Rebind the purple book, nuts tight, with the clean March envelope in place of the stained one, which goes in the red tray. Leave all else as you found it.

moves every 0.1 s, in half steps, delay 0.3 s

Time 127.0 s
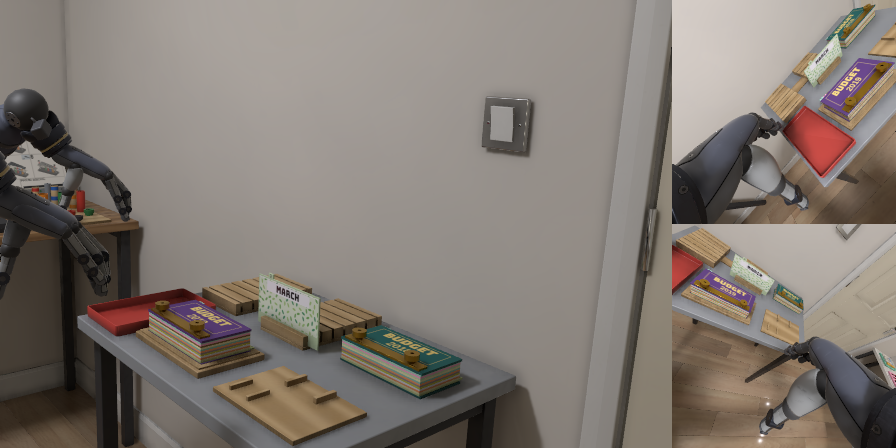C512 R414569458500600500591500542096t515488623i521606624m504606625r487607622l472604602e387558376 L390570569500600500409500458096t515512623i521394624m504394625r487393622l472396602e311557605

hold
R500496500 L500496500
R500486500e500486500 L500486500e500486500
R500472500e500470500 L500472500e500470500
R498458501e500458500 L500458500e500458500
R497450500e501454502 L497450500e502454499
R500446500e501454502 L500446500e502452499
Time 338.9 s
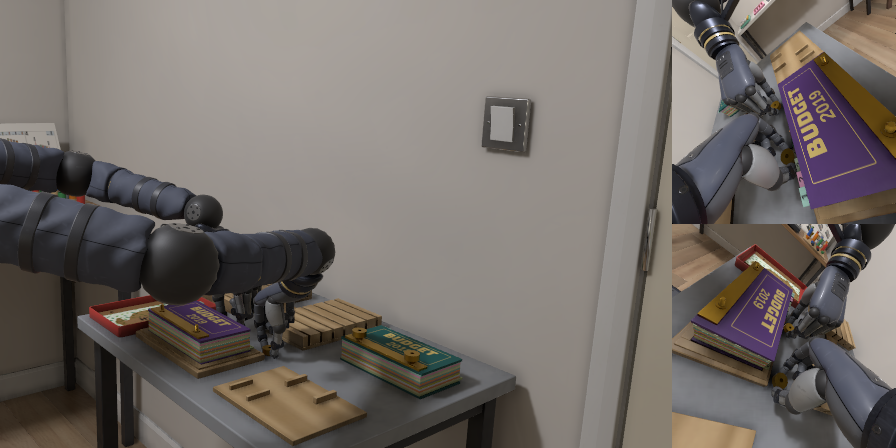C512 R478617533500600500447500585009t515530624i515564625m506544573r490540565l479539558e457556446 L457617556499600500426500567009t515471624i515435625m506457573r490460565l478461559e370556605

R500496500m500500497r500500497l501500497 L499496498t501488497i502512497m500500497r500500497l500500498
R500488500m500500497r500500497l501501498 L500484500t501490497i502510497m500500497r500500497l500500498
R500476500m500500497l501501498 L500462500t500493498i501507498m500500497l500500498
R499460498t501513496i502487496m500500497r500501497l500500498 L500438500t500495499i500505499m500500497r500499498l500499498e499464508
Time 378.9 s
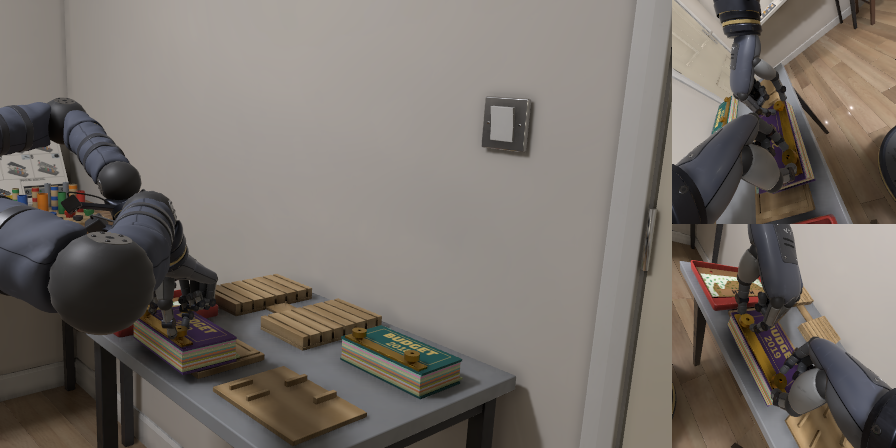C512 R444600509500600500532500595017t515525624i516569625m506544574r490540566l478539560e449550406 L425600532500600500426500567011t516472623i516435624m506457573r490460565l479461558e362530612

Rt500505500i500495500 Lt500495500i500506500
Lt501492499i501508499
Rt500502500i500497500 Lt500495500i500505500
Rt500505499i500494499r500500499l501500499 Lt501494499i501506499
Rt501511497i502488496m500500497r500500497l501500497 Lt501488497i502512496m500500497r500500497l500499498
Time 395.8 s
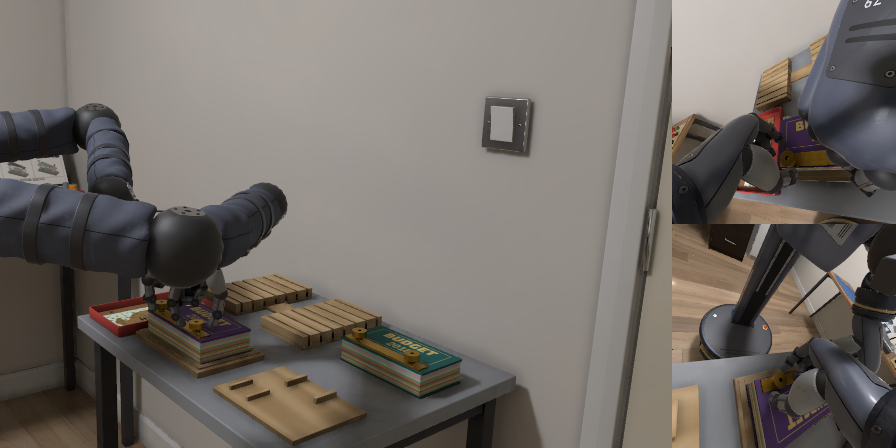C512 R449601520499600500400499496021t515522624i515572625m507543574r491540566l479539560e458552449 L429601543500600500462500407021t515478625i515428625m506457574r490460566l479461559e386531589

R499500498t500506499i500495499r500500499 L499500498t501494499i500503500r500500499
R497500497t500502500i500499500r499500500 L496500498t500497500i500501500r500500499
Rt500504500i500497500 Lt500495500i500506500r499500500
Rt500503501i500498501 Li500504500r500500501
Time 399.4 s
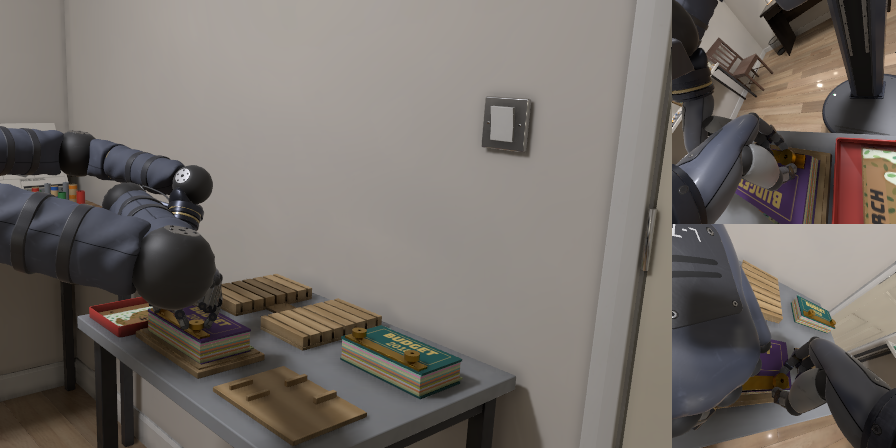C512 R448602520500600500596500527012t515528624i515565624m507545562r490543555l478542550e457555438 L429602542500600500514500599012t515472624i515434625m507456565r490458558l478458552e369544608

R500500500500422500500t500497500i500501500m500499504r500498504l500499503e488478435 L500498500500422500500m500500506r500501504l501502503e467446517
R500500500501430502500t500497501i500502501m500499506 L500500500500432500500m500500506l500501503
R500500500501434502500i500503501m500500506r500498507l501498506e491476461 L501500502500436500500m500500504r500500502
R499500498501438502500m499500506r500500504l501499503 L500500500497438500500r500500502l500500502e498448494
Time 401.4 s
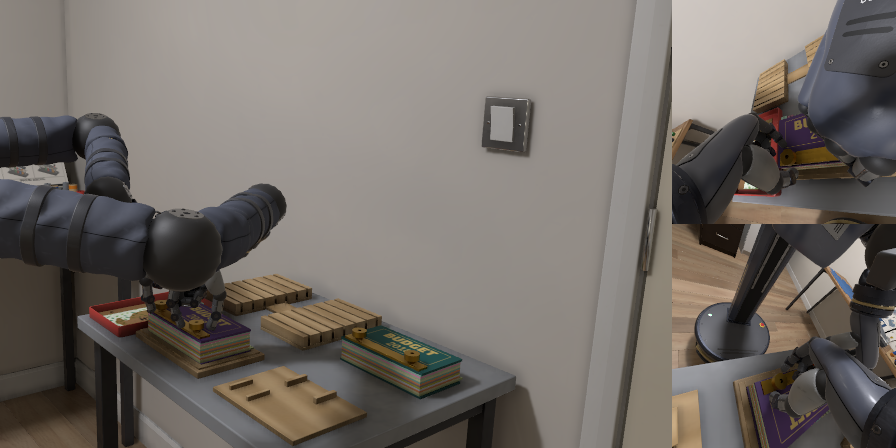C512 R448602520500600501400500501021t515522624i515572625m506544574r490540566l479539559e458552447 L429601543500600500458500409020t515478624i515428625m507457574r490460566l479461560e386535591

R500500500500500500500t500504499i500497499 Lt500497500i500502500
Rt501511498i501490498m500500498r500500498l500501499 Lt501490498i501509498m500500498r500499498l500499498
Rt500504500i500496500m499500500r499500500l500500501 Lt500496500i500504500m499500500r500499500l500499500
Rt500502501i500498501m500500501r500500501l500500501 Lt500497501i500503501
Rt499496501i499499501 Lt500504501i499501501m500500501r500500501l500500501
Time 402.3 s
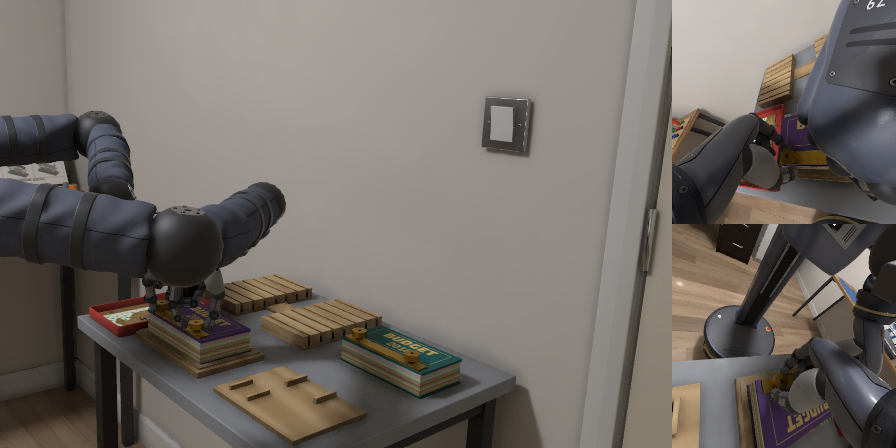C512 R448601520500600500400500496014t515526625i515565625m506544574r490540566l478539560e458551448 L428602543500600500462500407014t515474625i515434626m506457574r490459566l479460560e386534590

Rt502521493i503481493m500500497r500500497 Lt502482495i503517495m500500497r500500497
R497500500500512500500t503519494i503483494m500500497r500500497l501500498 L500498500500512500500t502481494i503518493m500500497r500500497l501499498
R498500501500534500500t502517495i502485495m500500497r500500497l500500498 L500500500500534500500t502488497i502511497m500500497r500500497l501500498
R500500500500560500500t502513497i502489497m500500497l500500498 L502500499500560500500t501492498i501507498m500500497r500500497l500500498e471476534
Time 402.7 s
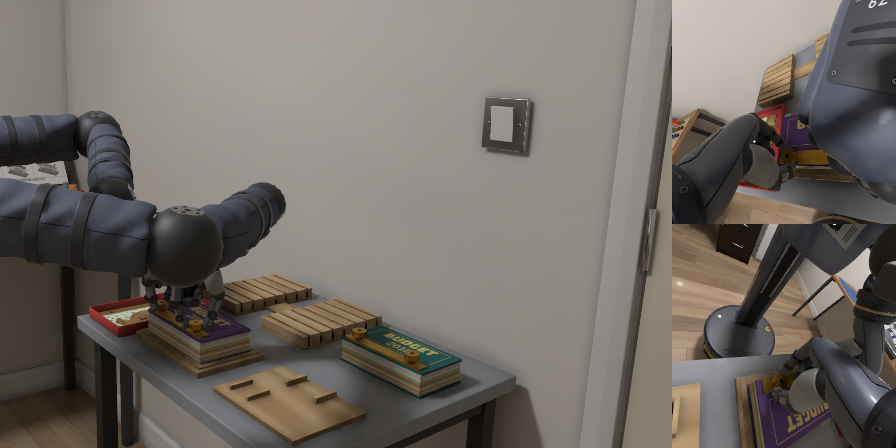C512 R448601520500600500400500496008t514530624i515562625m506544570r490540562l479540556e458552448 L428602543500600500462500407008t515470624i515437625m506457570r490459563l479460557e386534590

R499500498500582500500t501510498i501493498m500500497r500501497l500500498e496498420 L502500499500582500500t501496499i501504499m500500497l500500498
R499500498500598500500t501507499i501495499m500500497l500501498 L499500498500598500500t501497499i501503499r500499498l500500498
R500500500500606500500t501506499i500497499 L499500498497606500500m500499499l500499499e425484567
R500500500500604500500t502504499i500497499r499502500 L499500498499604498500t501495499i501506498
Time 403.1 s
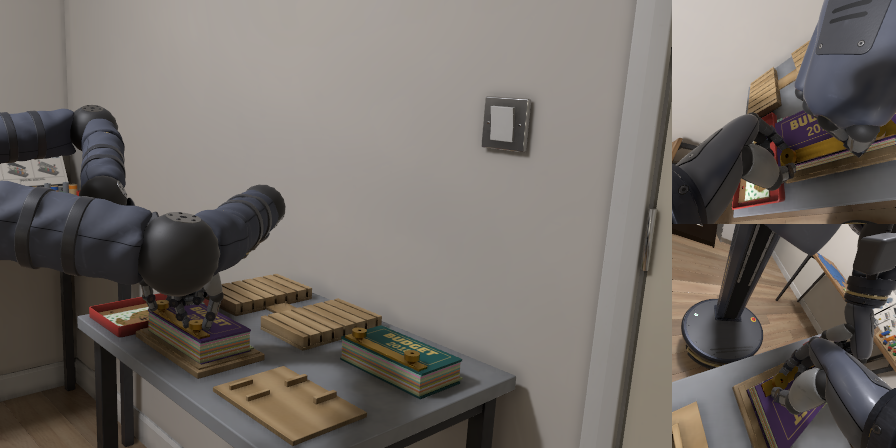C512 R448601520501600500407501536009t514529624i516563625m507544566r490540559l479540553e458552438 L429602543499600501429500430009t515470624i515436625m506457567r490460559l479460554e381530596

R500500500502596499500t502503499i500498499m500500502r499501501l500500501 L498498501499596498500t500492498i501510497r499499500
R500500500503590500500i500498500m500500503r500500502l500500502e486478449 L498500501500588500500t500488497i502514496m500500499r499499499l500499499e444480536
R500500500501578502500t502504499i501496499m500500504r500499503l500499503 L500500500500578500500t500486496i503517495m500499498
R499500498501568502500t502509498i501491498m500500502r500500502l501500502 L499500498498568501500t500485495i503519494r500499498l500500498e480458504
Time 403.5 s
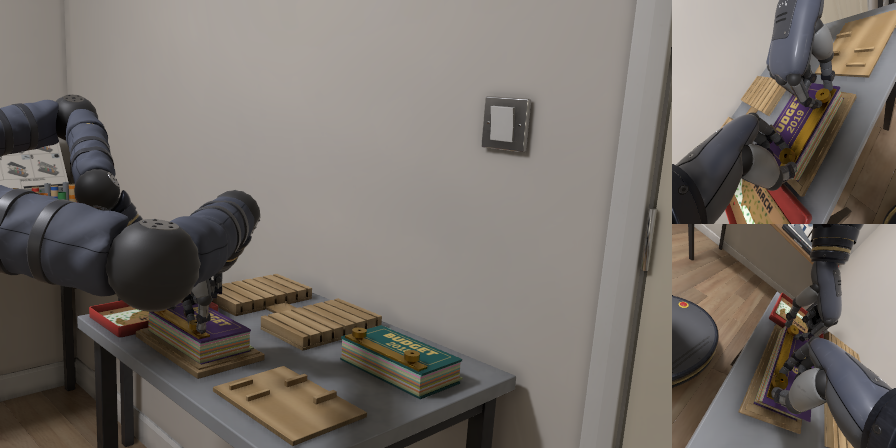C512 R448601520501600499449501586010t514529624i515564625m507544564r490542558l479541552e456551424 L429602543500600501401500489009t516470624i515435625m507456566r490459558l479459553e369528606

R499502498500564500500t502514496i502486496m500501499r500501499l501500499e495510491 L499500498498564501500t500482494i503521493l500500499
R499500498500562500500t502515496i502486496m500500497r500501497 L500498500498560501500t501486495i503517494m500500499l500500499
R500500500500556500500t502512497i502488497m500500497l500501498 L500498500500554500500t501485495i503517494e499496498
R500500500500552500500t502510498i501490497m500500497r500501497l500501498 L500498500499550498500t501489497i502513496r500499499e493546516
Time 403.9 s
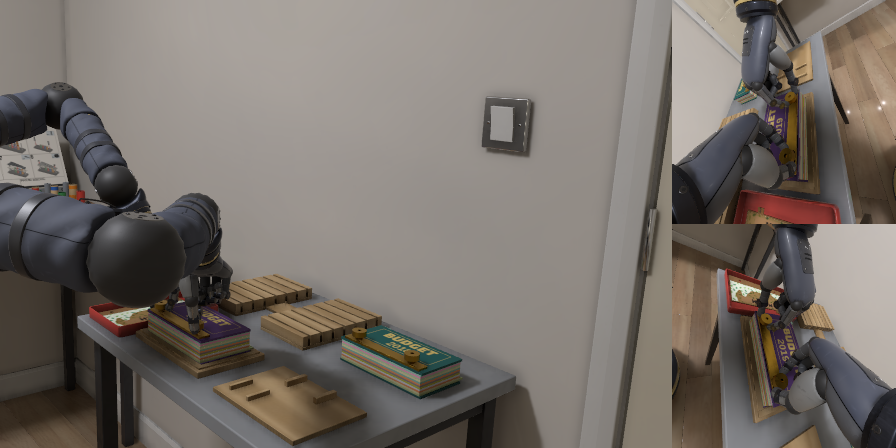C512 R448601520500600500502500600009t515529624i515564625m507544568r490541561l479540555e454547416 L429602543500600501410499543008t516468624i515436625m507455564r490458557l478459552e361522611

R500500500500550500500t502507499i501492498m500501498 L500498500499550498500t500494499i501508498e491576523
R500500500500554500500t502505499i501494499 L500500500500554500500t500496499i501506499e498588517
R500502500498570501500t502504499i501496499m500500501r500500501 L499500498500570500500e508608506
R500502500498584501500t501502499i500498499m500500502r500499502l500499502 L500500500500586500500t499496499i500505499m500500501r500501501l501500501e522600489
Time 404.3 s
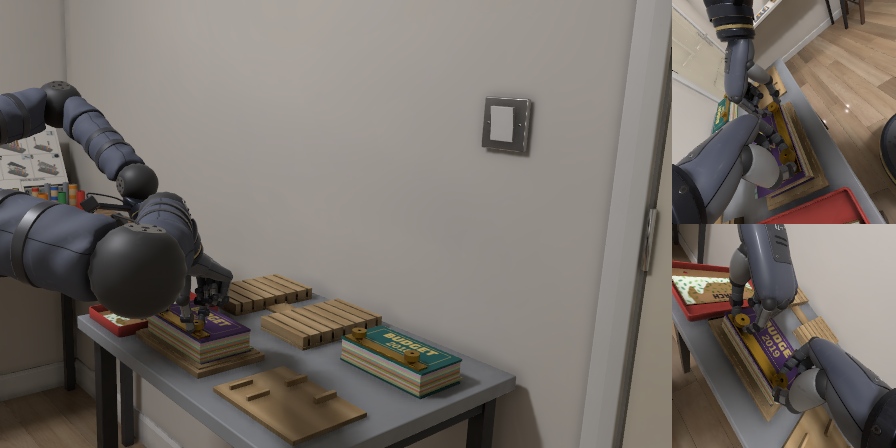C512 R448601520500600500546500589009t515530624i515564625m507544564r490543557l478541552e454551418 L429602543500600500437500578009t516470624i515436625m507455563r490457556l478458551e360526612

R500502500497590500500m500499503r500499503 L498500501500592500500t499496499i500504499m500500502r500501502
R500500500499590498500m500499504r500499503l501499503 L500500500500590500500t499497499i500503499m500501502l501501502
R499500498500566500500t501506499i500494499e505518571 L499500498500566500500t500498500m500501503r500501502
R499500498500532500500t502512497i502488497m500500501 L499500498500532500500r500501502l500501502e523500484
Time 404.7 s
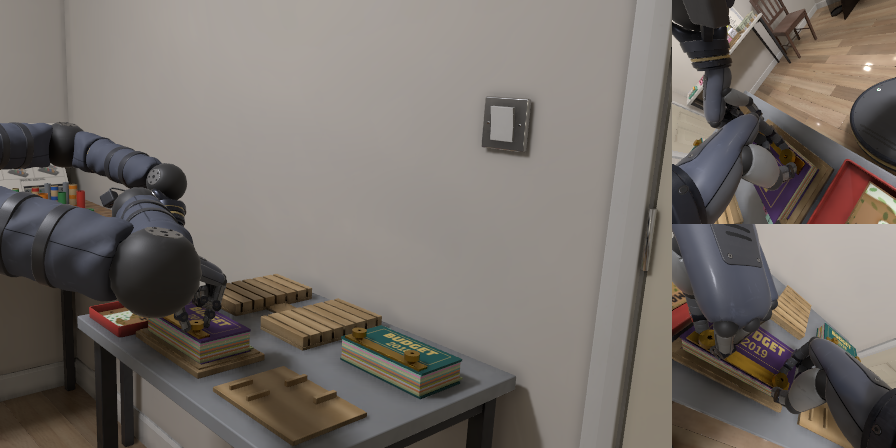C512 R448601520500600500582500557011t515529624i515564625m507544565r490542558l478541553e456553427 L429602543500600500482500598010t515470624i515436625m507455563r490457556l478458551e362542612

R499500498497510500500t503519494i503481493m500501499r500500499l500501499 L500498500502510499500t500495499i501504499m500500502
Ri503482494m500500497r500501497l500501498
Rt502514496i502486496m500500497 Lt499494499i501505499
R500500500500500500500t501512497i502488497m500500497r499501497l500501498 Lt499495499
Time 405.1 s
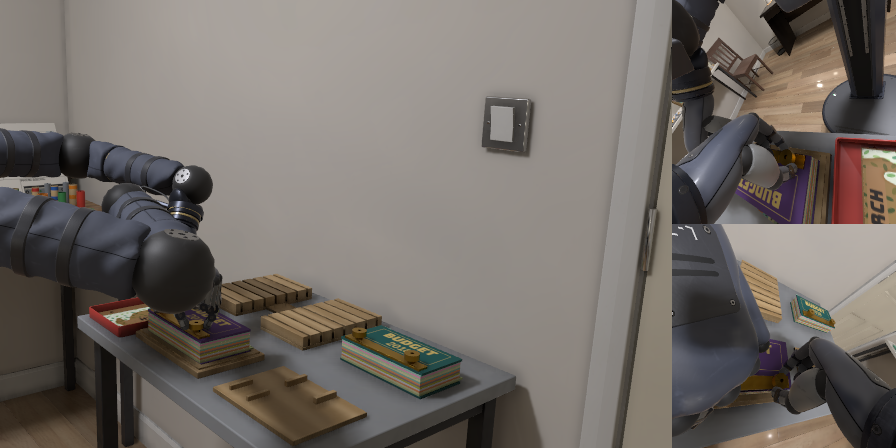C512 R448602519500600500598500521008t516530624i516563625m507544567r490542560l479540555e457557440 L429602542500600500521500598010t516471624i515436625m507456566r490459559l478460554e371546606

Rt501510497i502490497
Rt500505499i500495499m500501500r500500499 Lt499498499i500502499
R500500500500498500500t500500499i499500500m500500502r501500501l500499501 L499500498500498500500t500501500i500499500
R500500500500482500500t500499500i500502500 L500500500500482500500t500502500i500498500
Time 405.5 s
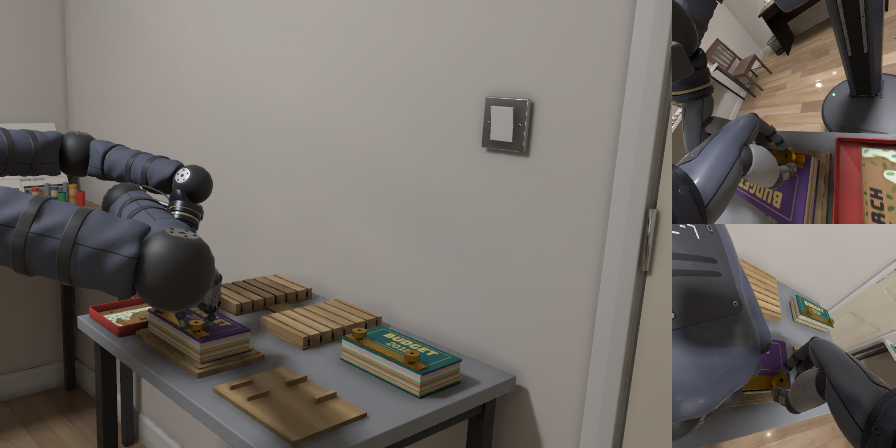C512 R448602519500600500598500521009t516530624i516563625m507544564r490543557l478542552e457557441 L429602543500600500521500598010t516471624i515436625m507456567r490459559l478460554e371546606

R499500498500462500500t500498500i500503500 L500500500500462500500t500503500i500497500
R499500498500438500500t500497500i500504500 L500500500500438500500t500504500i500496500
R500500500501416502500t500495500i500505500m500500502r500498503l500500502e491474417 L500500500500416500500t500505500i500496500m500500502r500500502l500500502e448472535
R500498500501412502500m500499505r499498504l500500503 L498498501500412500500i500497500m500501505l500501504
R499496498503422500500m499500506r499500504l500500503 L498498501499422498500i500498500m500500505e470442517
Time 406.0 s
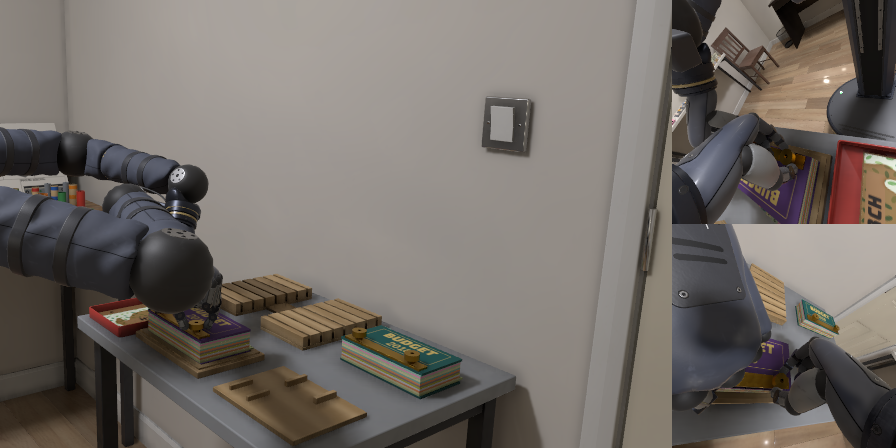C512 R448602520500600499594500534012t516528624i515566625m507544566r491543558l478541553e457556437 L429602542500600500507500600013t515473624i515434625m507456567r490459559l478460554e368546608

R499500498500430500500i500501500m499500505r499500504l500500503 L500500500500432500500m500500504r500500502l501501503
R500502500500434500500r500500502e492478465 L500500500500434500500m500500503e493440498
R500502500501436502500m500500502r500500502 L499502498498436501500r500500502
R501498502501436502500m500500502r500500502l501500501 L499498498498436501500r500500502l500500501
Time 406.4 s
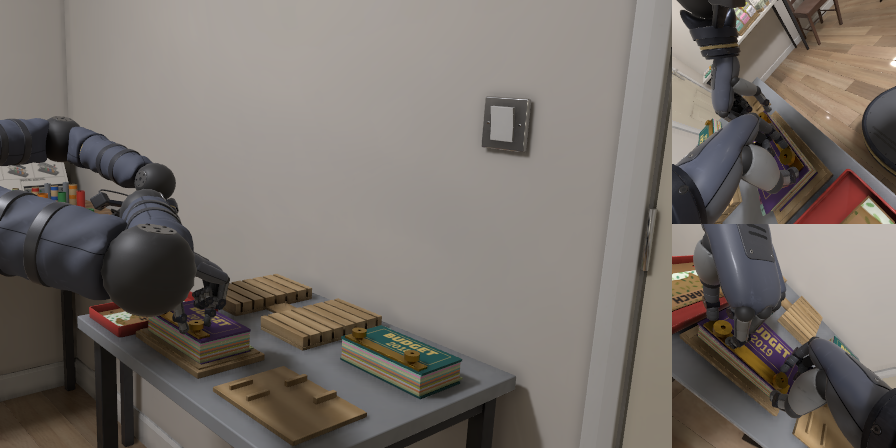C512 R448601519500600499554500584019t516523624i515571625m506543571r490541562l478541556e454550419 L429602543500600501445499583019t515478624i515429625m507457572r490459561l478461558e358534614

R501498502500436500500 L500498500500436500500
R500498500502432499500 L500500500500430500500r500500502
R500498500501426502500r500499501l500499501 L503500500499424498500r500501501e528520484
R500500500500420500500e511500535 L503498500499418498500r500501501
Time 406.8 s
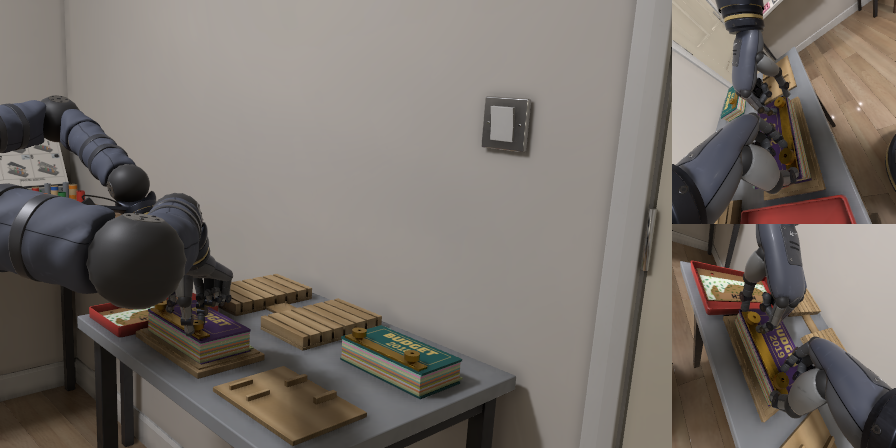C512 R448602520500600499515501599019t516523624i515571625m506543573r490541564l478541558e454547416 L428602543499600501416499554020t515478624i515429625m507457574r490459564l479461559e358529614

R500500500500410500500 L503500500500410500500
R498500501500402500500 L500500500501404502500
R497500500501396502500l501499501e515512581 L500502500501396502500e579518435
R497500500501392502500 L501500502501392502500
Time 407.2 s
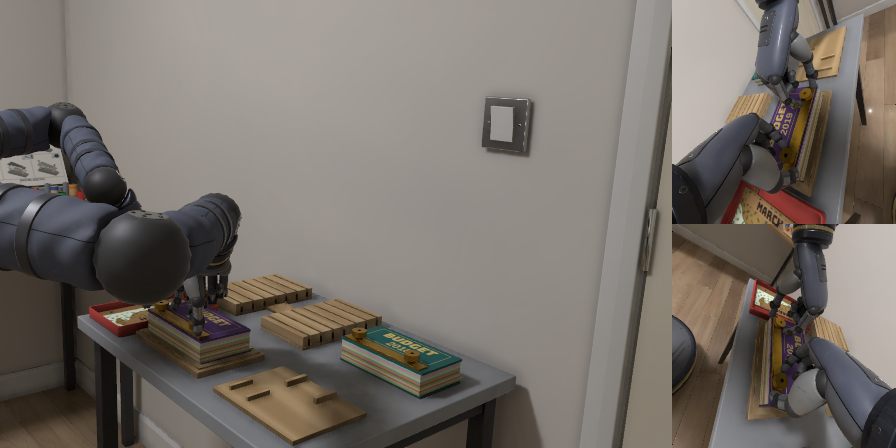C512 R448602520500600499462501593019t516523624i515571625m506543574r490540566l478540559e455547420 L428602543500600500400500503020t515478624i515429625m507457574r490459565l478461560e363533611

R500500500500394500500 L500500500501396502500e571500426
R498500501499404498500 L497502500501404502500e559486430
R500500500499440498500 L497500500501438502500
R499502498499476498500 L499500498501476502500e513492481
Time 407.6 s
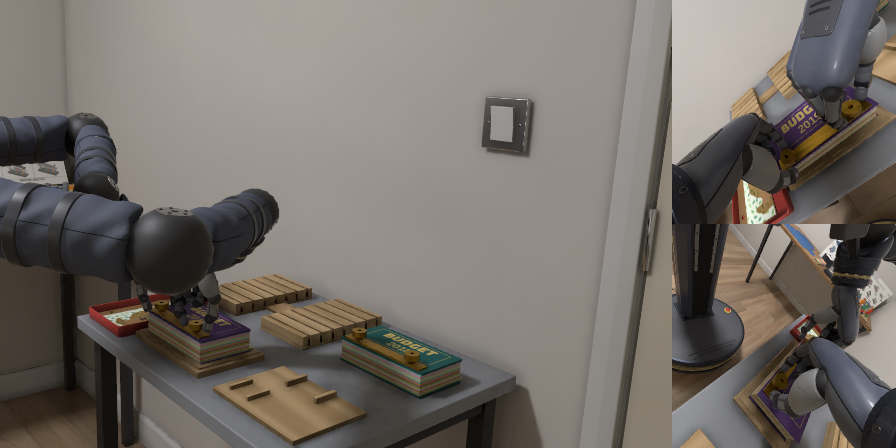C512 R448602520500600501405499533019t516523624i515571625m506543574r490540566l479539560e458549441 L429602543500600499432499427020t515478624i515429625m507457574r490460566l478461560e382537596

hold
Rt500502500i500497500 Lt500496500i500502500
Rt500504500i500495500 Lt500495500i500504500
R500500500 Lt500495500
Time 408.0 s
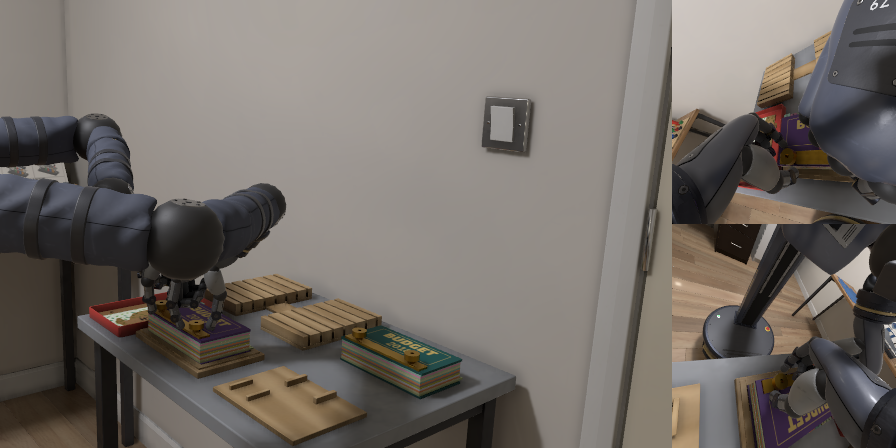C512 R448602520500600500400500496019t516523624i515571625m506543574r490540566l479539560e458550448 L429602543500600500462500407020t515478624i515429625m507457574r490460566l478461560e386535590

Rt499503500i499496500 Lt499496500i499504500
Rt499503500 Lt499500500i500499500
Ri500496499r500500499l500500499 Lt500495499i500504499m499500499l500500499
Rt501510498i502489497m500500497r500500497l500500498 Lt501488496i502511497m500500497r500500497l501500498
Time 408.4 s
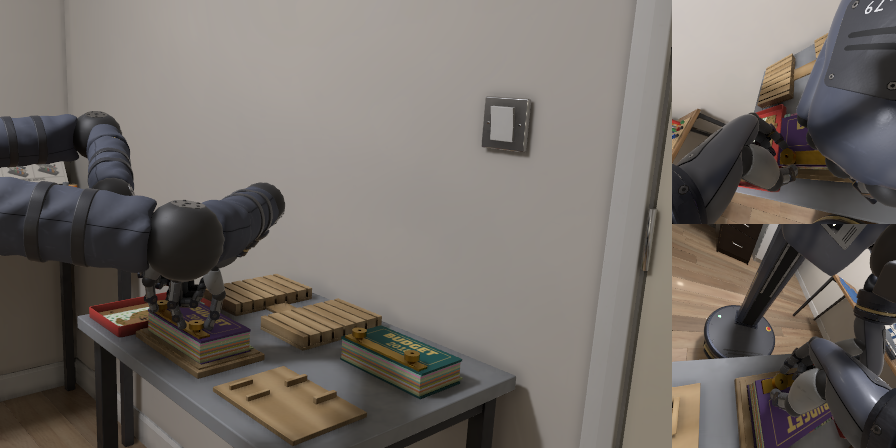C512 R448602520500600500400500496014t516526624i516567625m506543574r490540566l479539560e459550448 L429602543500600500462500407014t516473624i516432625m507457574r490460566l478461560e386535590

Rt502517495i503483494l501500497 L498500501t502479493i503519494l501500497
R500500500500504500500t502519494i503483494m500500497r500500497 L498500501500502500500t502479493i503518494m500500497r500500497
R500500500500524500500t502520494i503482494m500500497r500500497l501501497e501496479 L500498500500522500500m500500497r500500497l501499497
R500498500500548500500m500500497r500500497 L500498500500548500500t502481494m500500497r500500497
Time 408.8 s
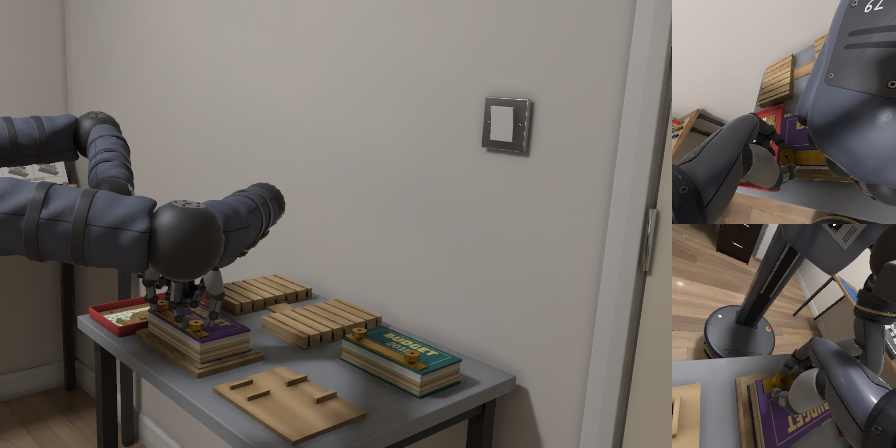C512 R448602520500600500400500496010t515528624i516563625m506543572r490540565l479539558e459550448 L428602543500600500462500407009t515470624i516435624m506457572r490460564l479461558e386535590

R499500498500574500500m500500497r500500497l500500498 L500500500500574500500m500500497r500500497l500500498
R499500498500592500500m500500497r500500497l500500498e494498414 L500500500499594498500m500500497r500500497l500500498
R500500500502602499500t503517495i501485495m500500497l500500498 L500498500499602498500
R500500500502604499500t504515496i501486496m500500497r500501497l500501498 L499498498500602500500m500500497r500499498l500499498e427482563
